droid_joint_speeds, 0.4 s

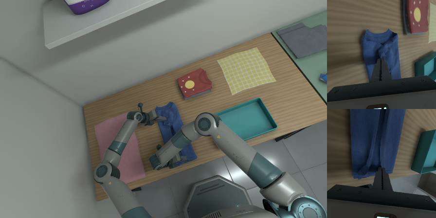R joints 88 -17 -117 87 -83 92 -76, 424 88 25, 0 -50 -87, -1 -87 50, 2. L joints 74 34 -90 73 107 -57 28, 717 132 34, 4 -53 -85, -2 -85 53, 3. Torso joints 720. Base. Camera 261 29 1207, 41 6 -91, -30 -93 -20

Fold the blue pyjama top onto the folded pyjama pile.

[0.00, 0.01, 0.00, 0.01, 0.00, 0.00, 0.00, 1.00, 0.02, -0.01, -0.02, 0.01, -0.03, 0.00, 0.03, 0.96, 0.000, 0.000, 0.000, 0.000]
